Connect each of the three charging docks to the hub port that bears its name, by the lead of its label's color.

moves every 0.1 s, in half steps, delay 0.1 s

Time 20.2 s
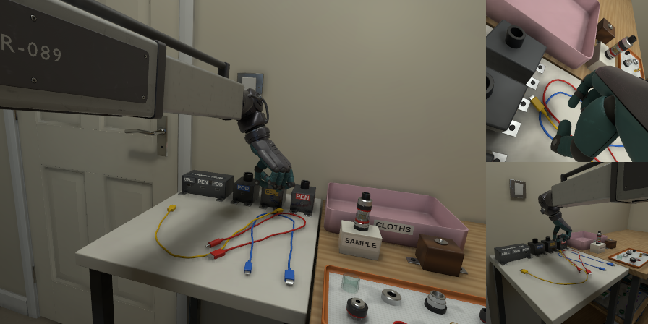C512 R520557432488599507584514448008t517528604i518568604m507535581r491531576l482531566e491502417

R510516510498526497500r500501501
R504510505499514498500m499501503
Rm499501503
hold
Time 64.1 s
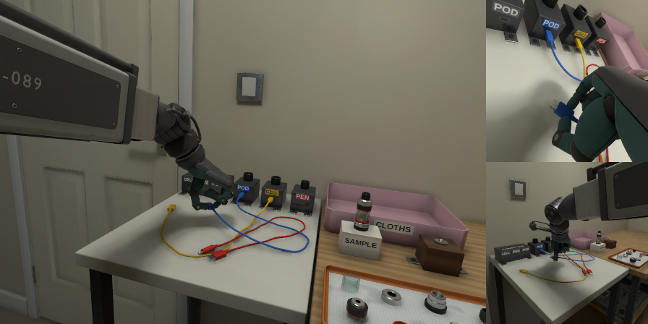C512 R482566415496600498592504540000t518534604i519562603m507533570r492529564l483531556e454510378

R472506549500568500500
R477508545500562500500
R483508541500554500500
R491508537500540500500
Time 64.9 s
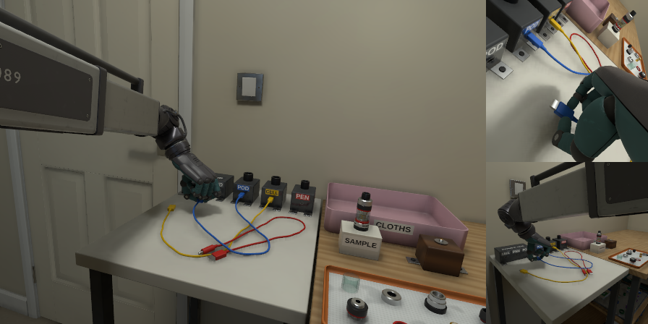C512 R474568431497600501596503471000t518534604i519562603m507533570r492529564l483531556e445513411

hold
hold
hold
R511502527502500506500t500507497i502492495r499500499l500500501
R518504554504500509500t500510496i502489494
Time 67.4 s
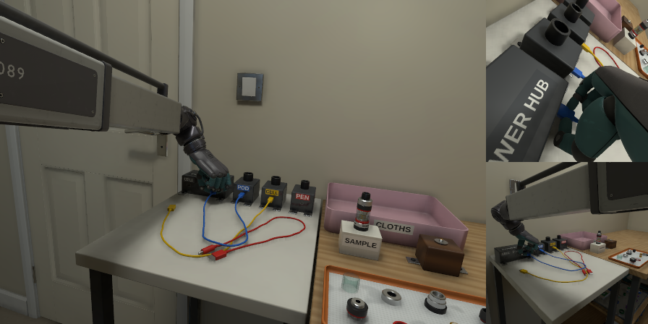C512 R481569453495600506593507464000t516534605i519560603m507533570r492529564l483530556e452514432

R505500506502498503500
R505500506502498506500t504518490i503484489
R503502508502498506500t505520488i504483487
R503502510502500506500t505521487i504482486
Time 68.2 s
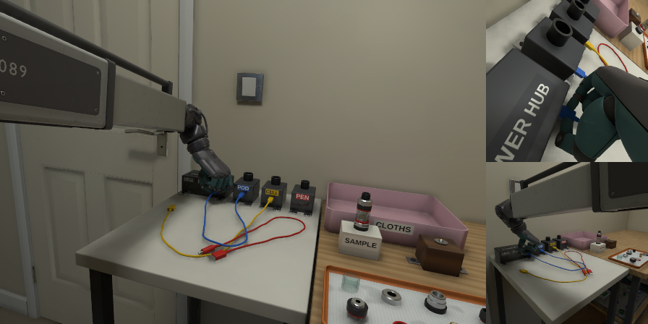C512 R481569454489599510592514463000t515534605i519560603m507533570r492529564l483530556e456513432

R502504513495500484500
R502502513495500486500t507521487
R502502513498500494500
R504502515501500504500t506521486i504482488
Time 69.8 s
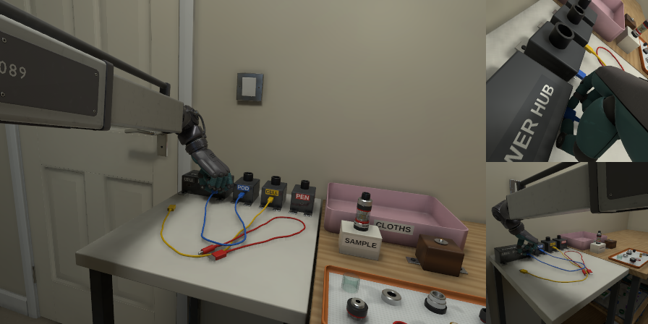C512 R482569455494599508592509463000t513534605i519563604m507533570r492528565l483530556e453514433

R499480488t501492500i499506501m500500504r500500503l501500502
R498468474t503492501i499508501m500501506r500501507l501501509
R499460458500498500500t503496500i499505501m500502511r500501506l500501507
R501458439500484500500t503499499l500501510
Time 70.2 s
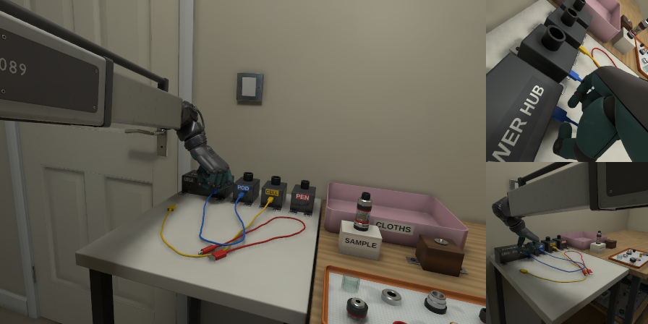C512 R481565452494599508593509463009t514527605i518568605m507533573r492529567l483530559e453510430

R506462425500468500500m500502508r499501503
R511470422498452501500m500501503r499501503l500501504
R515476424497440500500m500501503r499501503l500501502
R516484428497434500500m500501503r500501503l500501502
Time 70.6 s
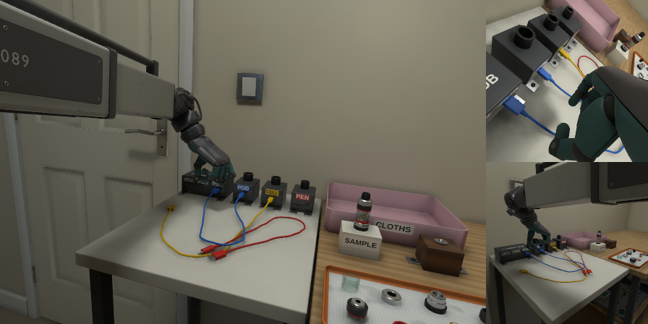C512 R482557437492599506598509484012t517526604i517570605m507535583r492530574l482531567e453503410

R515488434500432500500l500501502
R514492436500434500500m499501502r500500502l501501502
R514494439499434498500m499501502
R515496441499434498500l501500501
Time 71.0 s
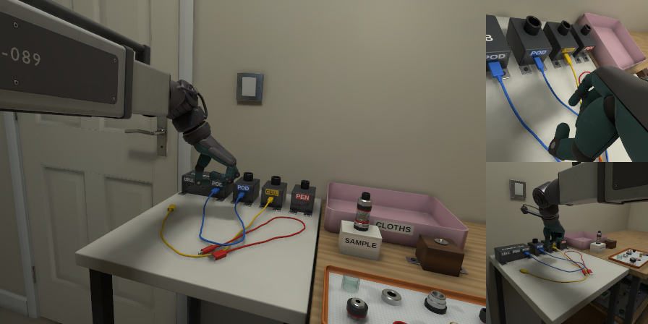C512 R485554422491600501594509533012t517526604i517570605m507536586r492531577l481532569e458500385

R515496444497434500500m500500501l500500501
R515498444498434501500
R514500446500434500500
R519502455500434500500
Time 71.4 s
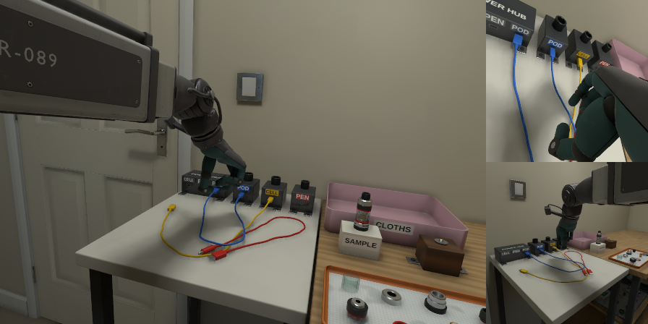C512 R488553409492600496567509573013t517526604i517570605m506536587r491531578l482532570e466499366

R522504463499432498500
R522506463499432498500
R517506457500434500500
R512506450500434500500
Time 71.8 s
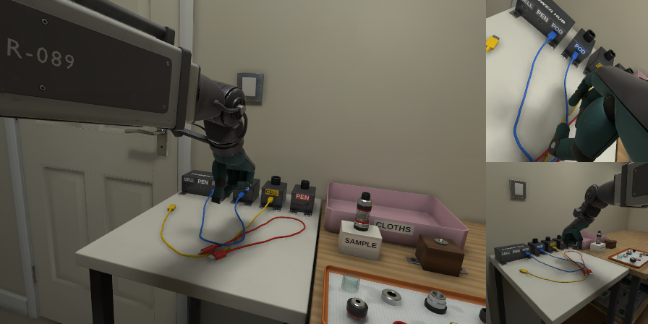C512 R492554400496600493524508597013t517526604i517570605m506536587r491531578l481532570e478499355

R507508447500432500500
R504510449500432500500
R504512452500434500500
R505514464500440500500
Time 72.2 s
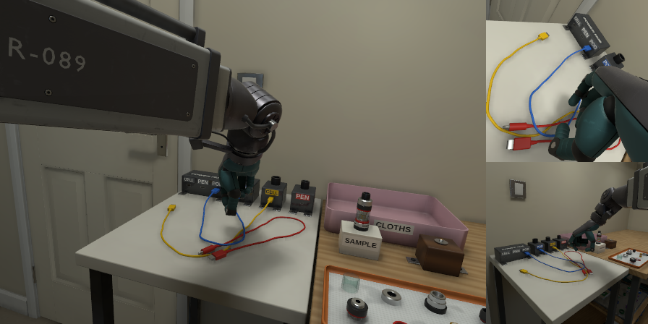C512 R494555389501600493476507597013t517526604i517570605m506536587r491531578l481532570e488501348

R506514475500446500500
R504514485497456500500
R502514493497466500500
R502508499498482501500
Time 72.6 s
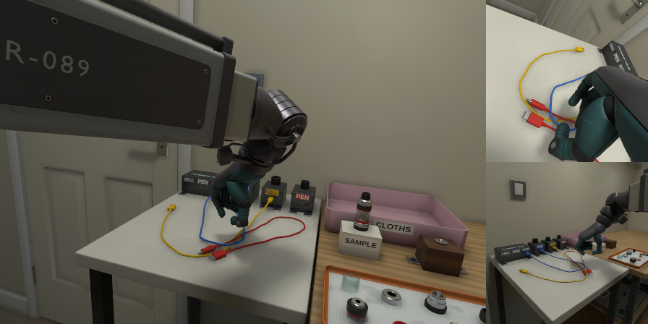C512 R495558383504600495440507580013t517526604i517570605m506536587r491531578l481532570e496503347

hold
hold
R494524495501500502500t500502500i500498500
R489548488504500502500t500505500i501495500
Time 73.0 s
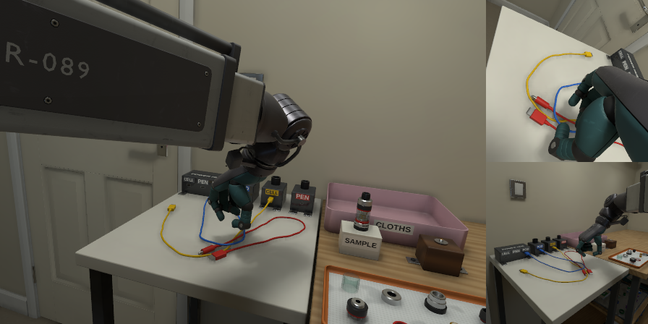C512 R496559382504600495434507575013t517526604i517570605m506536587r491531578l481532570e497504349

R489558488504500502500
R490556493i500495499
R495544496i500495499
R499530498t500502500i500495499
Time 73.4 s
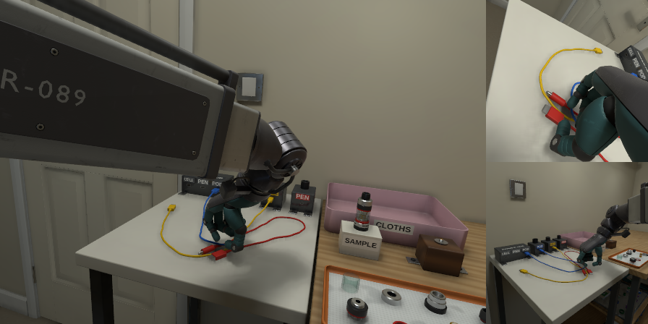C512 R493570380503600497434504575006t517530604i518565605m506536587r491531578l481532570e496513346

R504514495500494500500
R508504491500488500500t500503499i500501500
R513502488500486500500t500503499i500501500
R513502488498488501500t500501500i500499500
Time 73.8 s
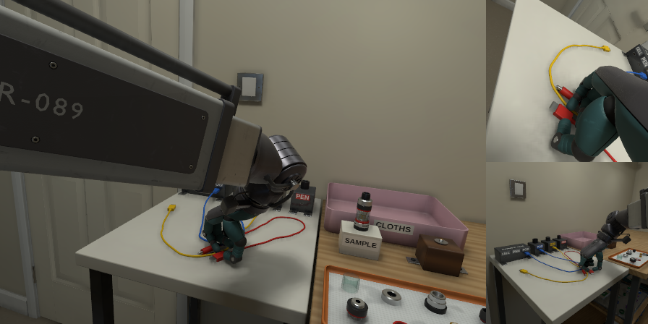C512 R494574379503600497431504572001t517532604i518561604m506536587r491531578l481532570e497517345

R513500488498488501500t501501498i501495498m500500498r500500499l501500500
R513500488500486500500m500499497r500499497l501500498
R513502488500486500500t501503498i501495498m500499496r500499496
R512502489500488500500i500496499l501499497
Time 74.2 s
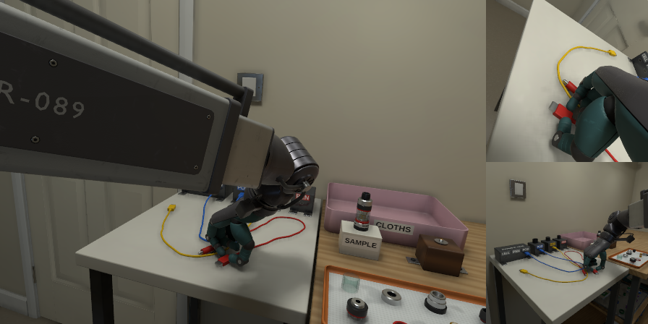C512 R496574376503600498424504565000t518533603i519560603m506536585r491531577l482532570e501517345

R510502493499492498500m500499497r500499497
Rt499503499r500500497
Rm500499498r500500497l501500499
Rt499503498i501495498m500499497r500500497l501500498
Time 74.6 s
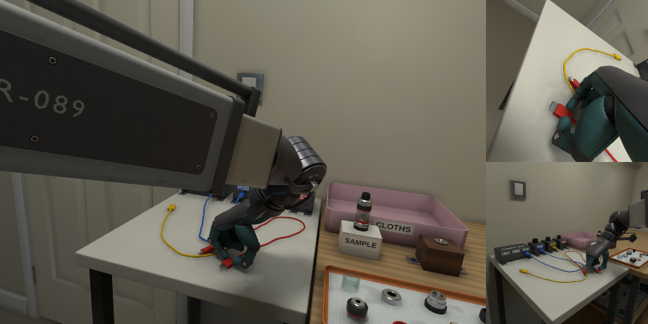C512 R498574374504600498420504560000t518534604i519560604m506535582r492530574l482531566e503517345

R500502503t500504497i501494497m500499497r500499496l501500498
R495492506500504500500t500506497i502493497
R486480515500508500500t500506496i502492496
R472478526499518498500t500507496
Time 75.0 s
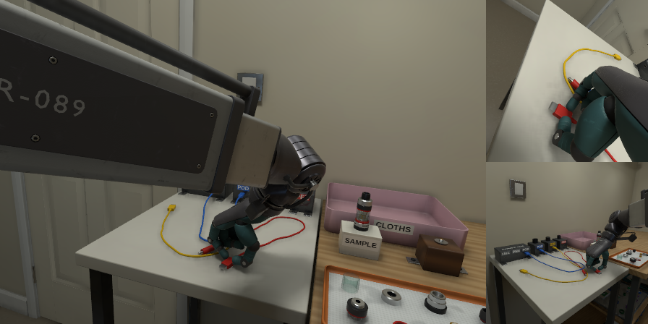C512 R498573374504600498421504561000t518535604i519560604m506534579r492530571l482531564e502516345

R459486536496524498500t500508495i501491495m500500499l501500500
R458500537499518498500t500509495i501490495r500500498
R464514532500510500500
R477520520t500510494i501489494m500499498r500500497l501500499
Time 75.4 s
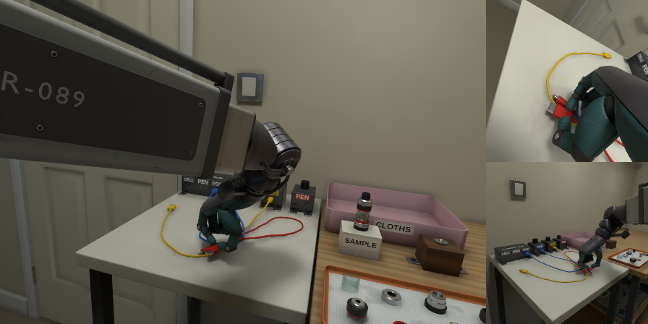C512 R490570380504600495430506571000t518535604i520560604m506534578r492529571l483531563e494513348

R490520510500504500500t500511493i501488493m500499497l501500498
R490512507500506500500t501512492m500499497r500500497l501500498
R486510508500510500500m500500497r500500496l501500498
R484510509500512500500t501514491i502488493m500500497l501500498
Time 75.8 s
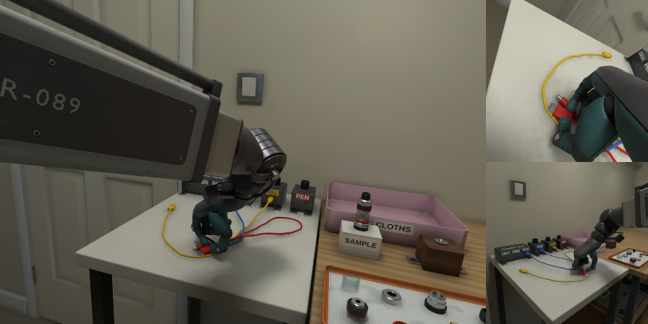C512 R487573383504600495433506574000t517534605i519559604m506533576r492529569l483531561e490515349

R486508508502512499500t501514490m500500496r500500496l501500498
R489508506502508499500t501514491i501487492l501500498
Ri495489493r499500497
Rt504513492m500500499
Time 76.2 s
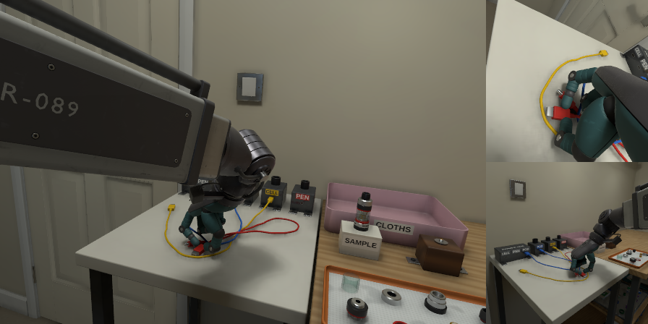C512 R483574384504600496439506579000t515535605i526558603m507533572r493529565l483531558e487515349

hold
Rt503512492m500500499
Rt503511492
Rt503511493i500489494l501500500
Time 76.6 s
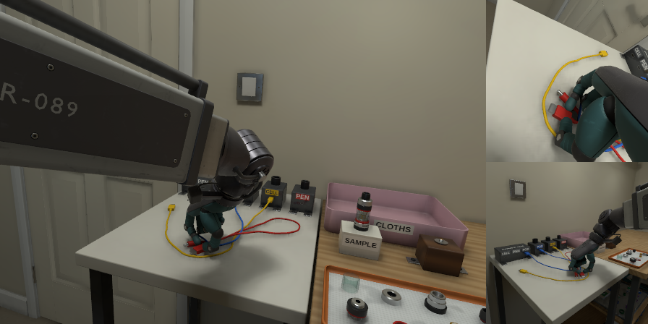C512 R483573384504600496439505579000t516535605i521559604m507533570r492529564l483530557e486515348

Rt503510493
R504500499
R512490493497494500500
R524480485498490501500
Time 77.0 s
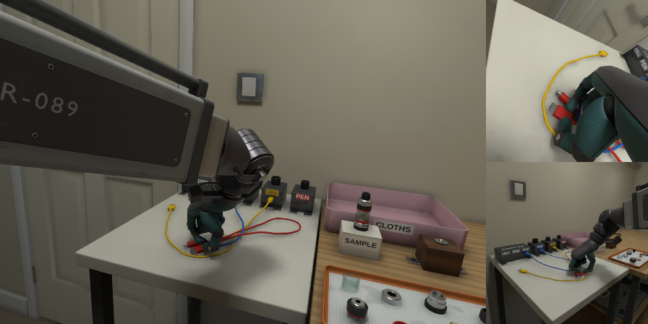C512 R484573384504600496438506578000t517534605i519559604m507533570r492529564l483530557e486515348

R538480474500486500500
R548490464500484500500
R551502461500482500500t499510493
R546512468500484500500
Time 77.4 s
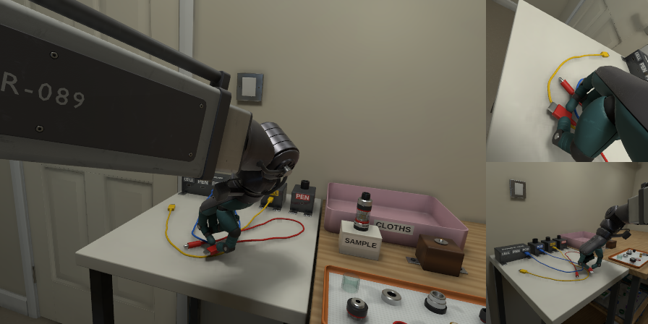C512 R492570378504600496430506571000t518534605i519559604m507533570r492529564l483530557e494513346

R531520479497488500500
R517520489497492500500t499509494
R508512497
hold
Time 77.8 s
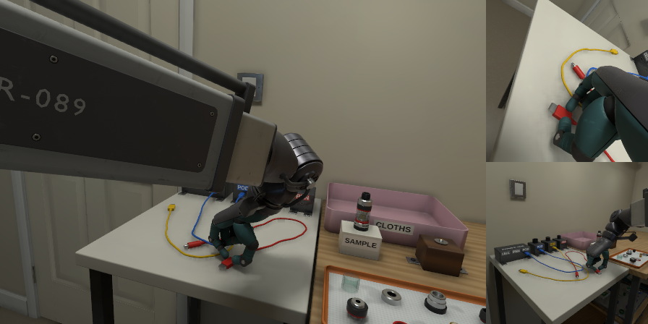C512 R498573373504600496425506565000t517534605i519559604m507533570r492529564l483530557e501515344

hold
Rt500508495i502490494l500501500
Rt500504498i501496498l501500500
Rt500499500i500501500r500500501l501500500
Rr500500501l501500500
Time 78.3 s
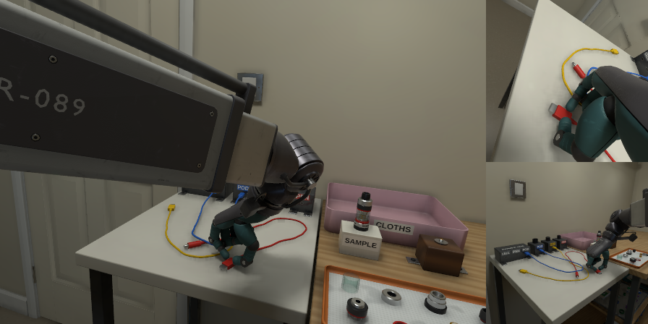C512 R498573373504600496425506565000t517534605i519559604m507533570r492529564l482531557e501516344

Rt500499500
Rt500498500i499502501r500500499
Rt500497500i499503501r500500499
Rt500494500i498508501m500500503r500500502l500500502
Rt501493501i499510501m500500506r499501507l499501505
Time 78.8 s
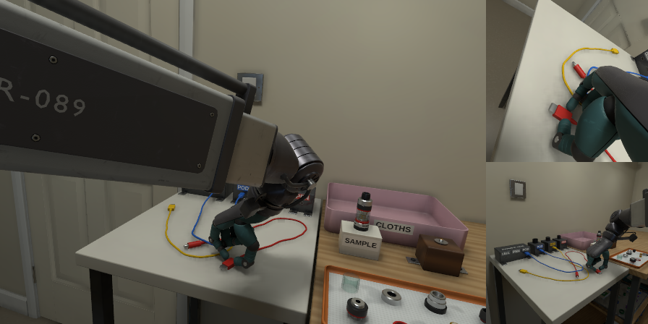C512 R498574373505600496425506565001t517531605i518562605m507533570r492529565l483531557e501516344

Rt500495500i499507500m500502512r499501505l500500506
Rt501498499i500503500m500501506l500501509
Rt500500498m500503509r500501503l501500507
Rm500501503r500501503
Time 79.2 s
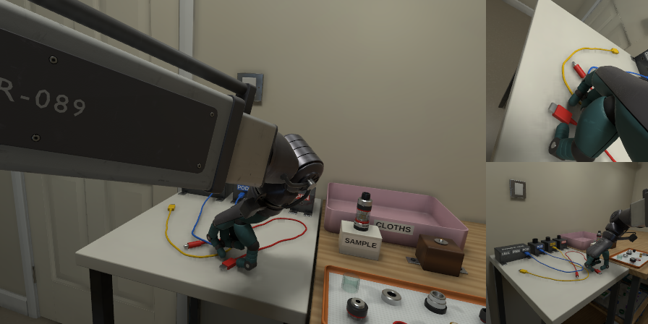C512 R498574373505600496425506565011t517526605i517570605m507534580r491530571l482531564e501516344

Rm500501503r500501503l501500504
Rm500501503r500501503l500501502
R500496503r500501503l500501502
R500492503m500501503l500501502
R500488500r500500502l500501502
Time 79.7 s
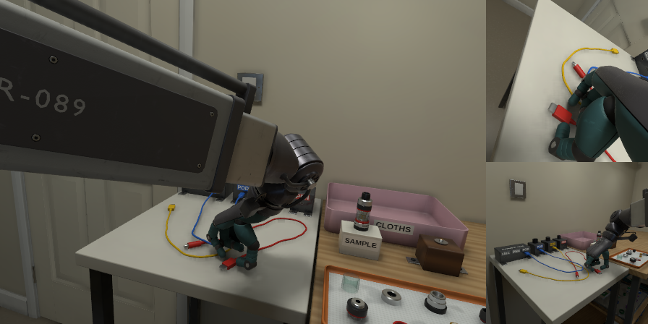C512 R498573373505600496425506565012t517526604i518570605m507535585r492531576l482531568e501515344

R500482500l500501502
R496468505
R491452512
R481444527501508502500
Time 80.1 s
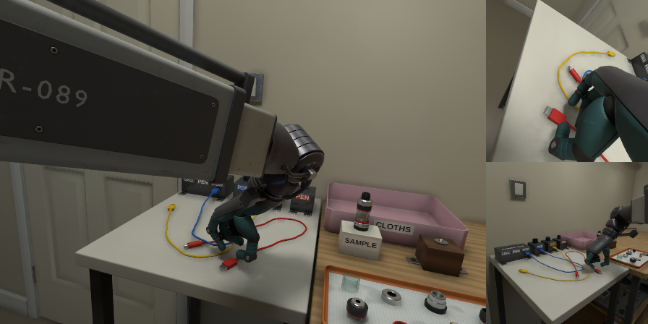C512 R498569374505600496425506565012t517526604i518570605m507536586r492532578l482532570e501512344

R464444545502520503500
R452458559505528504500
R449478562505532504500
R457500553505532504500
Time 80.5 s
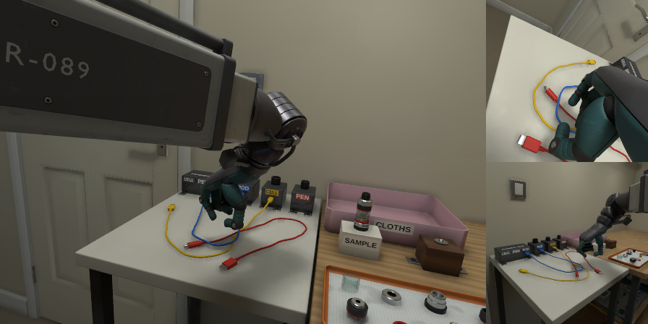C512 R490557382503600497433504574012t517526604i518570605m507536586r492532578l482532570e494503347

R469516539505528504500
R483516521504518502500
R494508509
hold
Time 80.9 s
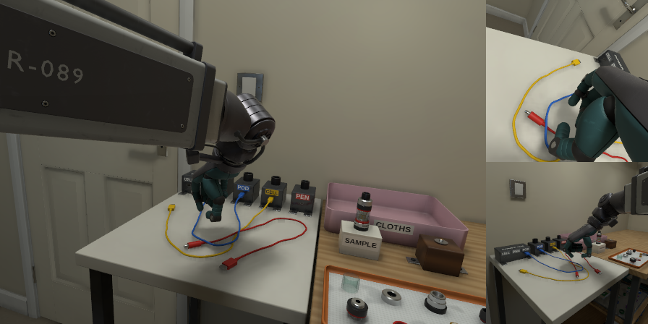C512 R483559390500600499449501586012t517526604i518570605m507536586r492532578l482532570e485504349

hold
R490522493497492500500t500501500i500499500
R479544486496484498500
R478558484496486498500t501506499i501494498m500500499r500499498l501500499
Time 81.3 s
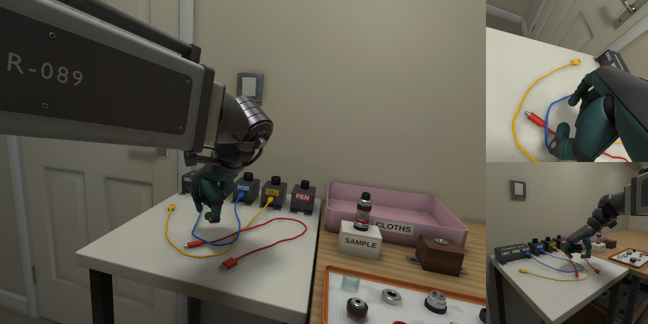C512 R482560390500600499447501585012t517526604i518570605m507536586r492532578l482532570e485506349

R483560488499492498500t500501500i500499500m500500501r500500499l501500500
R490552493t500502499i500497499
R495538496t500508497i501491496m500499497r500499497l501500498
R504522502t500500501i500499500m499500500r499500500l500500501
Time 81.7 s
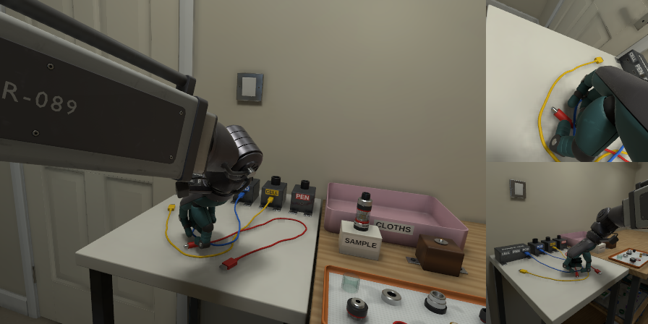C512 R478573387502600498442503581008t518529603i518567605m507536587r492531578l482532570e482515348

R509510506t501503500i501496499m500500499r500499498l500500499
R510508507t500496502i499505503m500501502r500500501l500500502
R509510506
Ri498507504
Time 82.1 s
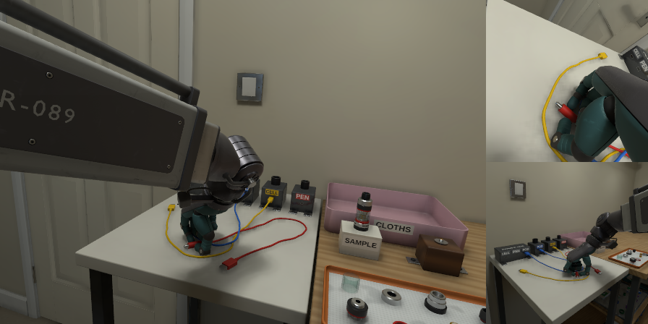C512 R479576387502600498441503581001t518532603i519561602m506536586r491531577l482532569e483518349

R505508504t499497501i498508504
Ri498508504
Rt500497502i498509505
Ri498510505
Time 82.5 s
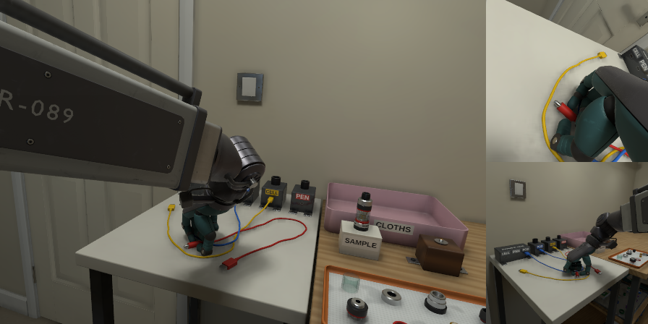C512 R480576388502600498441502581004t518530603i519562602m507536587r492531578l482532570e484518349

Ri498506505
R505510504t500503501i500499503
R506510505t500504501i500498502
Ri500497501
Rt500504500i500497501
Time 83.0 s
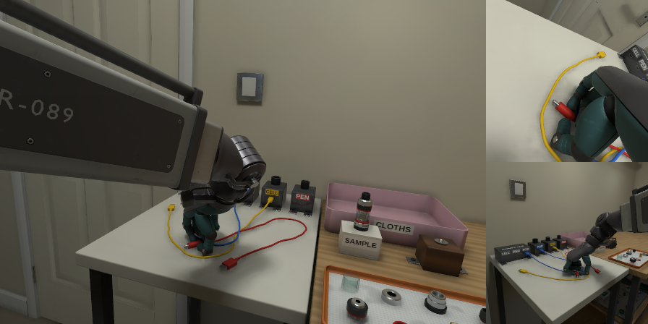C512 R480576388502600498441502581001t518532603i519560603m507536587r492531578l482532570e484518350

Ri500497501
Rt500501501i500502502
R503502500t500501500i500499501m500500499r500500499l501500500
R503492500t500504499i500496500m500498496r500499496l501500497
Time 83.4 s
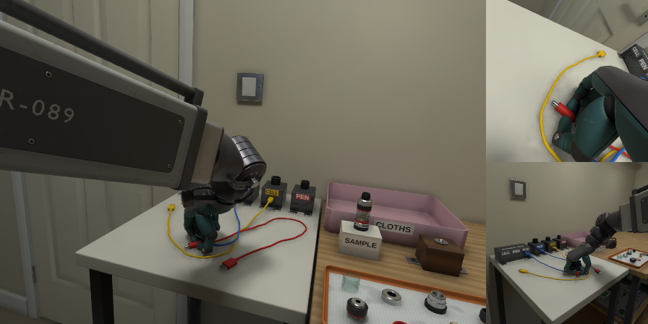C512 R481576388502600498442503581000t518535603i519558602m507536587r492531578l482532570e484518350

R501480502t500505498i501495498l502499496
R501472502t500506497i501494497m500498496r500499496
R501480502t500506497m500498496r500499496l502499496
Ri501494497m500498496r500499496l501499496
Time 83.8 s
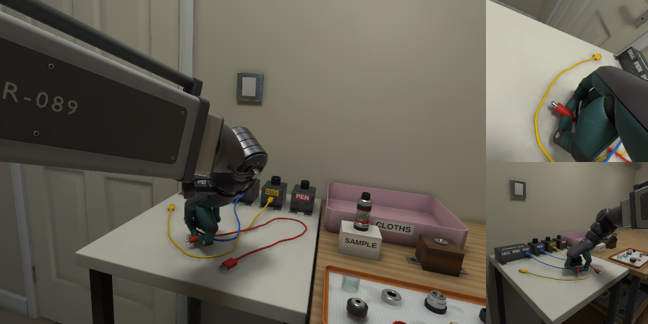C512 R481571388502600498442503581000t518536603i519558603m507534582r492530575l483531566e484515350

Rm500499496r500499496
Rm500499496r500499496l501499496
Rm500499496r500499496l501500497
R517496499m500499496r500499496l501500497
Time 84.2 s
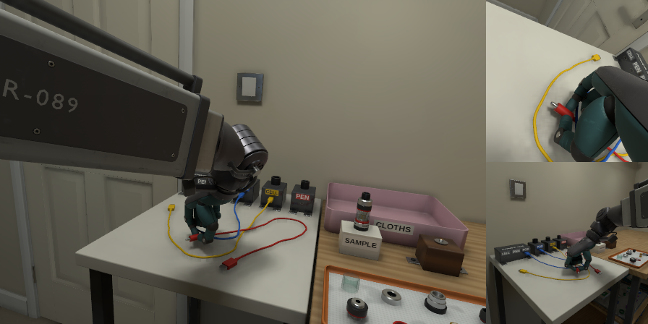C512 R481571388502600498442503581000t518537604i519558604m507533577r492529570l484530561e484514350

R536492498m500499496r500499496
R560488500
R578486501498502501500t501506497i501493496m500500497r500500496l500501499
R586486507498522501500
